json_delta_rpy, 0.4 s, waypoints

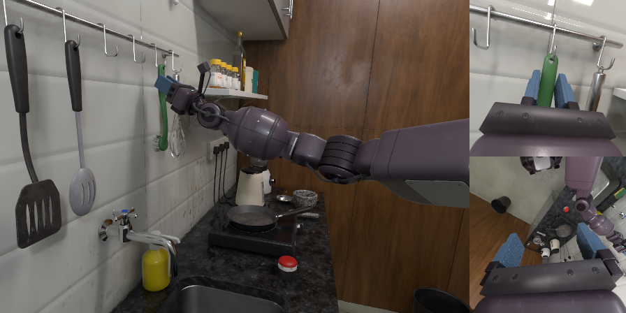R 316 39 876, 0 0 -100, 0 100 0, 94. L 813 560 613, 65 57 50, 66 -75 0, 28. Camera 18 784 568, 85 -49 -20, -49 -87 4

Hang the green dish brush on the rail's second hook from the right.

{"right": {"position": {"x": -0.2, "y": -0.5, "z": 0.0}}, "left": {"position": {"x": -22.2, "y": -14.4, "z": -8.6}, "rotation": {"roll": -0.2, "pitch": 0.1, "yaw": 0.0}, "grip": 0.57}}
